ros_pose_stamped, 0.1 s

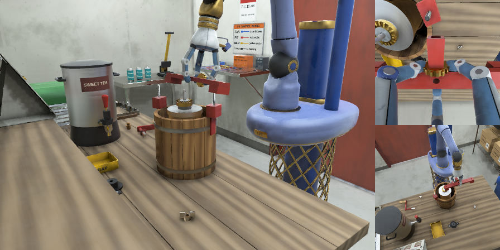R 495 -5 1129, 25 0 -97, 55 83 14, 44, tips 0 -29 145, 23 11 146, -31 17 148. Base. Camera 1057 656 1266, -59 -75 -31, -78 62 -2
pose: {position: {x: 0.4954, y: -0.0046, z: 1.1292}, orientation: {x: 0.292, y: 0.948, z: 0.035, w: 0.120}}
gripper: {position: 0.0440}
thumb: {thumb_x: 0.0000, thumb_y: -0.0294, thumb_z: 0.1450}
index: {index_x: 0.0230, index_y: 0.0109, index_z: 0.1459}
middle: {middle_x: -0.0307, middle_y: 0.0169, middle_z: 0.1477}
base: {forward: 0.0000, left: 0.0000, turn_left: 0.000}

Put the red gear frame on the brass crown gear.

pose: {position: {x: 0.4751, y: -0.0517, z: 1.1398}, orientation: {x: 0.223, y: 0.971, z: 0.006, w: 0.080}}
gripper: {position: 0.0290}
thumb: {thumb_x: -0.0010, thumb_y: -0.0155, thumb_z: 0.1391}
index: {index_x: -0.0041, index_y: 0.0088, index_z: 0.1339}
middle: {middle_x: 0.0055, middle_y: -0.0013, middle_z: 0.1277}
base: {forward: -0.0001, left: -0.0001, turn_left: 0.000}
